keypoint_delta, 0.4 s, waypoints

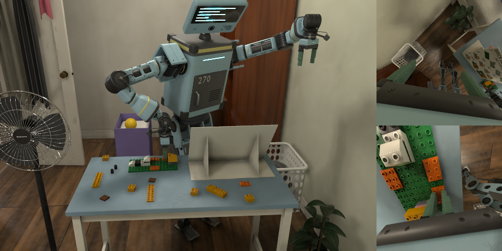R -125 800 1529, 0 100 0, -10 0 99, 13. L 629 316 1677, 0 100 0, -77 0 -64, 110. Base. Camera 828, 0 38 93, 100 0 0

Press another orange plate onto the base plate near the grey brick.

R500501499500500502500500502 L499500498501500501501499501 B501500500
